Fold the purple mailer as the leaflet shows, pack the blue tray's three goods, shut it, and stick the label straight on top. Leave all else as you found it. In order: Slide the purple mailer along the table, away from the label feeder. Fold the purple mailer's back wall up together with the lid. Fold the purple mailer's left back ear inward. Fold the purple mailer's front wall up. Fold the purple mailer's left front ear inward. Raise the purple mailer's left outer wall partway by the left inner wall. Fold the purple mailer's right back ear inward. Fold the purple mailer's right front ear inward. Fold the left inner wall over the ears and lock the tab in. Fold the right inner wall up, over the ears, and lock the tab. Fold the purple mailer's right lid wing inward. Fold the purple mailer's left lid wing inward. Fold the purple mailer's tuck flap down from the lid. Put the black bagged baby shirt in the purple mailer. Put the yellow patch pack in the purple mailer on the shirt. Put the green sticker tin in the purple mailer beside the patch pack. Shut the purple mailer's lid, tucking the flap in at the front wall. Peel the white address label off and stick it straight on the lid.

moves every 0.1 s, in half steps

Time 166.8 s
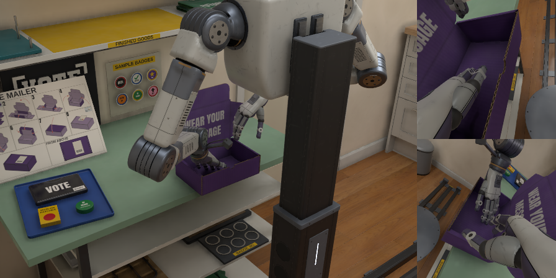C528 R539704651506600503414507450045t570566603i525627613m504625623r485610621l467592607e636646654 L502733609509597479481481404030t555396574i526357596m504346602r482355598l460377585e466657522

Rt493547464i502525480m501536480r497542480l492535479
Rt485527480
Rt490509494i501506494m500507494r499510491l498510491 Lm500522518
Rt495503499r499507492l499504496
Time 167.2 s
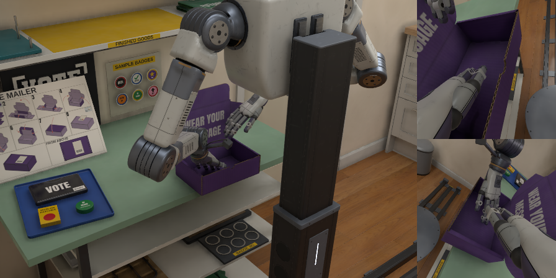C528 R539704651506600503414507450028t558603575i527643598m504649607r483640603l461620588e636646654 L502733609509597479481481404030t555396574i526357596m505347602r482355598l460377585e466657522

R506502514500508503500t497501500i500501499m500504495l499503497 L501518487
R520502532499522507500m500502498e533482484 L501514487
R530502547499532510500t499501499m500500499r500501499 L490514499m500522518
R532502548500534511500i500499500m500499500 L474514522m500522518
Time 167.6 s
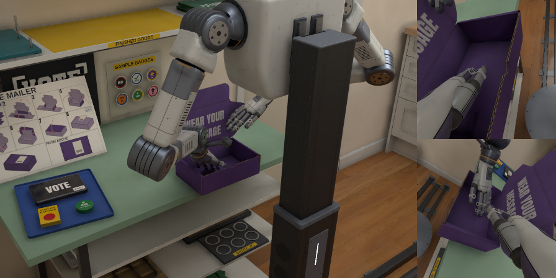C528 R543704657501600502407502464028t555604575i526642600m504652604r482645597l460623585e641643652 L501732611509597478481480404028t555396574i526357596m507350604r482355598l460377585e466657523

R528504550500534511500m500500499 L458516540m499522518
R523504551498536511500i500499500m500499500 L450520552m496518515
R519506553498534511500i501504495m500504495 L446522556i500501501m491513511
R516506550499534510500 L446524556m487513511
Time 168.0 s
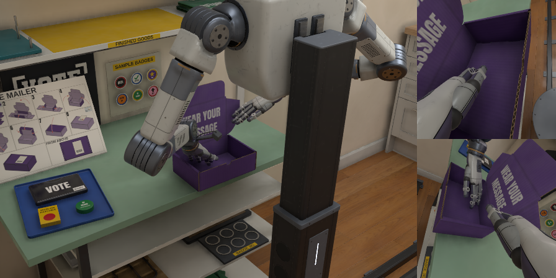C528 R547705665494600502401494485024t556604574i526639603m504648608r482645597l460623585e649637648 L495732620510597479479481404025t555396574i528357597m517356610r482355598l460377585e462658532

R516506550499534510500 L444524555m485513511
R515504549499534510500 L444522552i499500500m483509508
R511502551499534513500i500499500 L444522552m482511509
R509504552499534513500i500503496 L443522553m480507506
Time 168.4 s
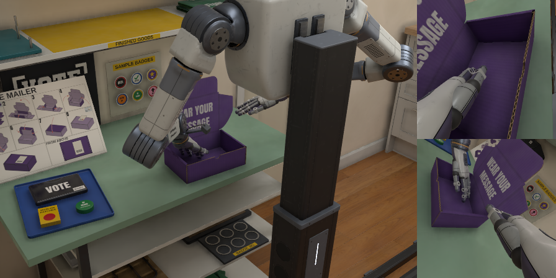C528 R551705676485599504402485512025t556604574i527639602m504650606r482645597l460623585e652636643 L485732633510597478478481404026t555396574i528357597m516354609r482355598l460377585e459659542

R506504552499534510500 L444522555i499500500m480509508
R506504552499534510500 L444522555m479508507
R502504540499526507500 L458520540m480508507
R499504521 L474520517m481508507
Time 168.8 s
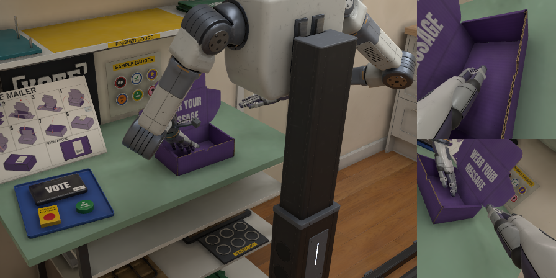C528 R552705684480598506407479531026t556604574i526641600m504650606r482645597l460623585e651639636 L477732642509597478478480404028t555396574i527357597m508350606r482355598l460377585e457659552

R498502509500504500500i500499500 Lm482509507
Ri500503496 Lm483509507
R496502502500500500500
Lm486509507
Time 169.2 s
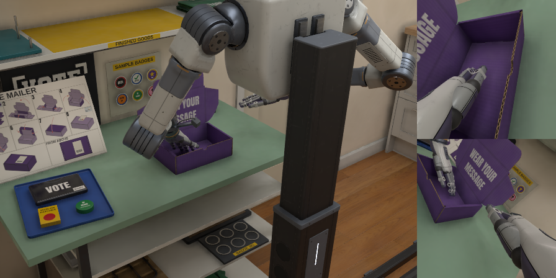C528 R552705684480598507408479532026t556604574i526640601m504650606r482645597l460623585e651640635 L477732643509597477478480404029t555396574i527357597m502347603r482355598l460377585e457659553

R497502503 Lm487508507
Ri500499500 Lm488508507
Ri501503497 Lm489510508
Lm490512510
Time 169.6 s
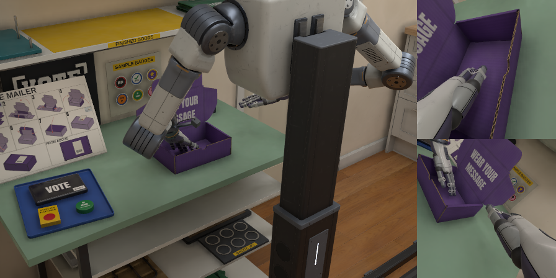C528 R552705684480598507408479532026t556604574i526639602m504650606r482645597l460623585e651640635 L477732643508597477479479405031t555396574i527357597m499345600r482355597l460377585e458659554

hold
R495502506i500500499 Lm491512510
R467502530500506500500i500500499e464538494 Lm492511510r500500499
R435504559500514503500i500500499 Lm493511510
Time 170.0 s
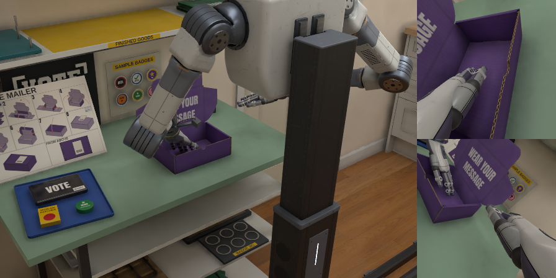C528 R549706688480598507409479534026t556604574i527640601m504650606r482645597l460623585e649642635 L477732643508597476479479405030t555396574i527357597m498345599r482355597l460377585e458659554

R411504579502520504500i500503496
R409506579503520503500 Lm494511511r500500501
R411504559501516501500 Lm495514513
R418504530501512501500 Lm495513513
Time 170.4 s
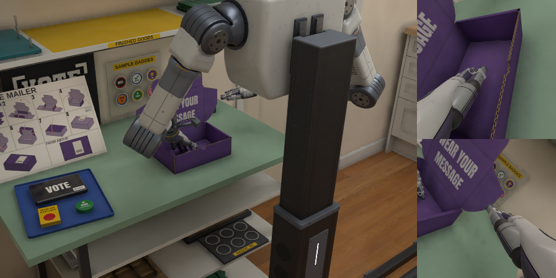C528 R531706701479597511414477545026t556604574i526640601m504650606r482645597l460623585e629657637 L477732643508597477479479405030t555396574i527357597m500345599r482354597l460377585e458659554

R444502490 Lm496512512
R475502453 Lm496511511r500501501
R497502432 Lm497512513
R500504424i503504495 Lm498512513
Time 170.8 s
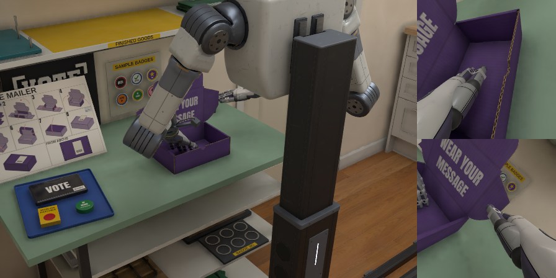C528 R527707693479597512415476548026t556604574i520640601m504650606r482645597l460623585e623661630 L476732643508597477480479404030t555396574i527357597m499346600r482355598l460377585e457658554

R494506421i504504494 Lm498513513r500500499
R484510420500498500500i505505494 Lm499513513r500500499
R475514423i506504494 Lm500513513
R470518429i506503494e474508433
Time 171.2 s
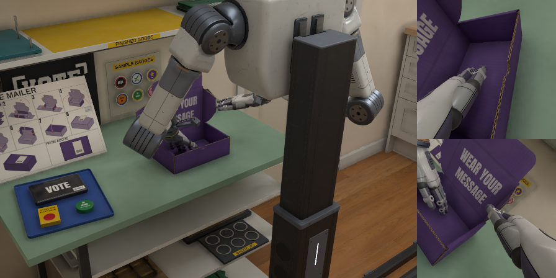C528 R524708677478597512416475548027t556604574i523643598m504650606r482645597l460623585e622662616 L476732643508597477481479404030t555396574i527357597m499346601r482355597l460377585e458659554

R458518442i507503495e465510449 Lm501513513
R444520451i507499499e464512477 Lm501513513
R431518475i508500498e462514514 Lm502513513
R426516495i505500498e459516541 Lm503514514
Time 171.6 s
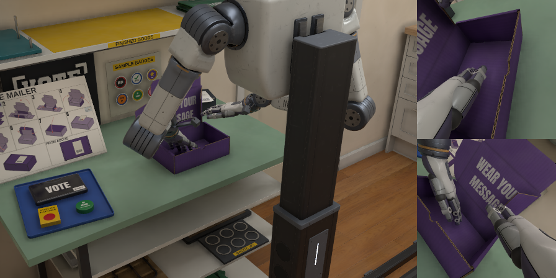C528 R513711669478597512416475547028t556604574i531643595m503650606r482645597l460623585e615664610 L476732643508597477481479404030t555396574i527357597m501346601r482355597l460377585e458659554

R427510520i499499501m501504495e459516565 Lm503514514
R439506531i496499503m502504494e463514567 Lm504514514
R481496512m502504494 Lm504514514
R526488478i498499503m502504493
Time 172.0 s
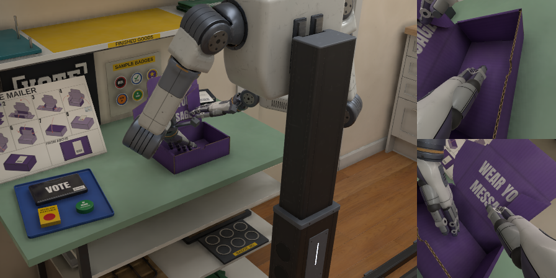C528 R504712672479597512415476547028t556604574i528643597m504650606r482645597l460623585e609667620 L475732644509597477481479404030t555396574i527357597m503346601r482355597l460377585e458659553

R556482454i499500500m501505493 Lm503514514
R563480449m501504492
R566476452 Lm503514513
R569470457m500502495 Lm503513513
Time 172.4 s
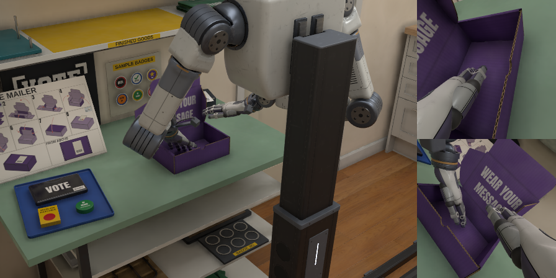C528 R518707661478597512415475547029t556604574i527643597m505654599r482645597l460623585e621662611 L475732644509597477482479404030t555396574i527357597m504346602r482355597l460377585e458659553

R575464463m499500501 Lm503514513
R576460467m499500501 Lm503514513
R553472478m499499503
Rm500499502 Lm503515514
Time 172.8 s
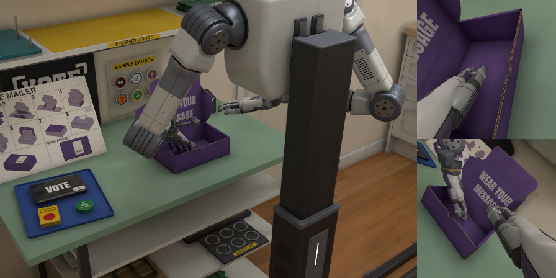C528 R530700655478597512415475547030t556604574i527643597m504655600r482645597l460623585e636654605 L475732644509597477482479404030t555396574i527357597m504346601r482355597l460377585e458659553

Rm500499502
R497502503
hold
R497502500497496497500 L503510494
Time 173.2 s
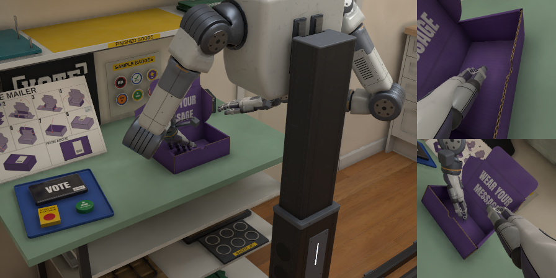C528 R530700655479597512415476547029t556604574i527643597m504654602r482645597l460623585e636653605 L475732644509597477482479404030t555396574i527357597m504346602r482355597l460377585e458659553

R490504502492488488500 L501494501
R482506502488482481500 L500478508
R478506504488480478500 L499464507
R477506501486480479500 L497450489494500500500m501509508
